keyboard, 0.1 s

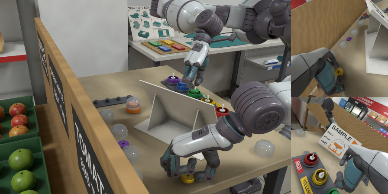R 182 393 925, -6 100 -8, -57 -10 -81, 12, tips 24 35 133, 26 80 135, 9 54 93. L 107 468 520, -4 100 0, 100 4 -9, 15, tips 24 -32 134, 26 -81 135, 9 -54 81. Base. Camera 477, 1 43 90, 100 -1 0

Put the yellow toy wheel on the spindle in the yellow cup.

R> a18 r1 w3 z9 thumb 0 -4 1 index 0 4 0 L> d13 r6 w2 x15
